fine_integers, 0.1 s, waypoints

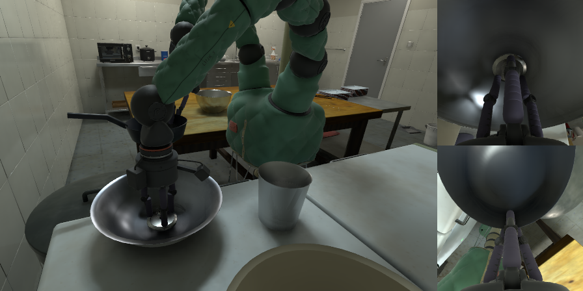R 487 148 160, 23 19 -96, 93 -35 15, 7. L 579 387 26, 0 0 -100, 0 -100 0, 42. Camera 642 819 380, -38 -83 -40, -91 40 3
48692,14845,16039,-25178,-17789,-4640,671,57866,38655,2558,31406,10,-13,4193

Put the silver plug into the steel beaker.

48636,14874,16049,-25170,-17786,-4682,0,57879,38649,2567,31406,1,-15,0
